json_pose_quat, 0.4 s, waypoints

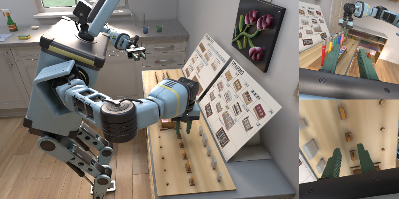R 500 -316 944, -1 1 -100, -100 1 1, 33. L 356 195 1066, 25 -97 4, -97 -25 1, 36. Base. Camera 318 -989 1559, 6 83 -55, 100 -9 -2
{"right": {"position": [0.500, -0.316, 0.944], "rotation": [0.001, -0.705, 0.709, 0.005], "gripper": 0.033}, "left": {"position": [0.356, 0.195, 1.066], "rotation": [0.443, 0.550, -0.425, 0.567], "gripper": 0.036}, "base": [0.000, 0.000, 0.000]}

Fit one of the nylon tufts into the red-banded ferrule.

{"right": {"position": [0.499, -0.317, 0.885], "rotation": [0.001, -0.705, 0.709, 0.003]}}
